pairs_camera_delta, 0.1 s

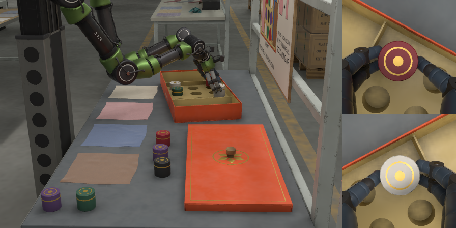R 214 -122 2079, 44 88 20, -26 34 -90, 44, tips 0 -31 145, 12 31 147, -12 31 147. L 192 -178 2239, 43 74 52, 50 29 -82, 44, tips 0 31 145, 12 -30 147, -12 -31 147. Base. Camera 1480, -2 -94 -34

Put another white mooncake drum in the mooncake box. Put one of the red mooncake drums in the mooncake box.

R: position x=+0 y=+2 z=+1 rotation rx=+0.0 ry=+1.9 rz=+0.7 grip=-15 thumb thumb_x=+0 thumb_y=+14 thumb_z=-3 index index_x=+0 index_y=-13 index_z=-3 middle middle_x=+0 middle_y=-13 middle_z=-2 | L: position x=+0 y=+2 z=+0 rotation rx=-0.2 ry=-2.4 rz=-0.7 grip=-15 thumb thumb_x=+0 thumb_y=-16 thumb_z=-4 index index_x=+0 index_y=+13 index_z=-3 middle middle_x=+0 middle_y=+13 middle_z=-3 | base forward=+0 left=+0 turn_left=+0.0
